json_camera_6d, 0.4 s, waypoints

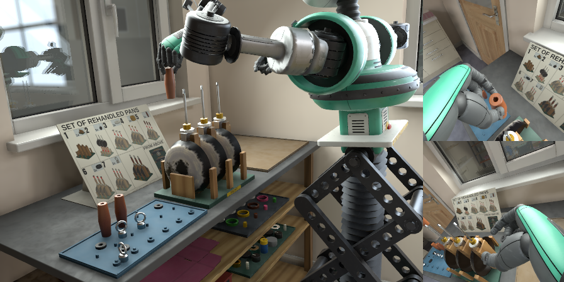R 192 -271 1450, -47 67 -58, -82 -10 56, 21, tips 14 22 125, 15 72 126, 6 43 74, -10 40 66, -22 39 59. L -127 -213 1155, -19 81 55, 81 -19 55, 11, tips 15 -28 124, 16 -64 125, 6 -45 63, -10 -42 56, -22 -42 51. Base. Camera 490, -6 -97 -25
{"right": {"position": [0.192, -0.271, 1.450], "rotation": [-0.320, -0.740, -0.592, -0.821, -0.095, 0.563], "gripper": 0.021, "thumb": [0.014, 0.022, 0.125], "index": [0.015, 0.072, 0.126], "middle": [0.006, 0.043, 0.074], "ring": [-0.010, 0.040, 0.066], "little": [-0.022, 0.039, 0.059]}, "left": {"position": [-0.127, -0.213, 1.155], "rotation": [-0.549, -0.555, 0.625, 0.815, -0.187, 0.549], "gripper": 0.011, "thumb": [0.015, -0.028, 0.124], "index": [0.016, -0.064, 0.125], "middle": [0.006, -0.045, 0.063], "ring": [-0.010, -0.042, 0.056], "little": [-0.022, -0.042, 0.051]}, "base": [0.000, 0.000, 0.000]}

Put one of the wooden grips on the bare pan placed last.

{"right": {"position": [0.193, -0.271, 1.450], "rotation": [-0.320, -0.740, -0.592, -0.821, -0.095, 0.563], "gripper": 0.021, "thumb": [0.014, 0.022, 0.125], "index": [0.015, 0.072, 0.126], "middle": [0.006, 0.043, 0.074], "ring": [-0.010, 0.040, 0.066], "little": [-0.021, 0.040, 0.059]}, "left": {"position": [-0.083, -0.289, 1.197], "rotation": [-0.548, -0.554, 0.626, 0.815, -0.187, 0.548], "gripper": 0.000, "thumb": [0.017, -0.048, 0.118], "index": [0.018, -0.046, 0.119], "middle": [0.006, -0.045, 0.063], "ring": [-0.011, -0.042, 0.056], "little": [-0.021, -0.041, 0.052]}, "base": [0.000, 0.000, 0.000]}
